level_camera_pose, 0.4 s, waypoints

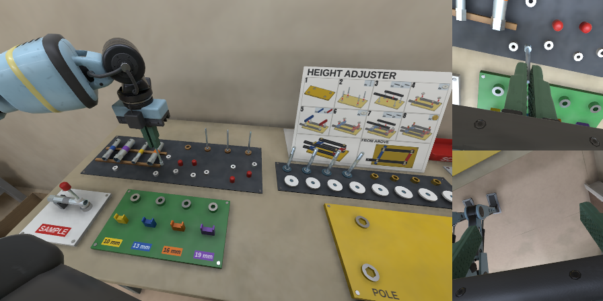R 533 142 -64, 0 100 0, 95 0 -32, 110. L -199 311 369, 0 100 0, 99 0 -13, 4. Base. Head 18 43. Camera 1240, 0 68 74, 100 0 0
R633536234500600500595500468110 L450578342500600500599500487004 B500500500 E500500

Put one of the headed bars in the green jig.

R633535234500600500595500469110 L440578320500600499599500487000 E499500
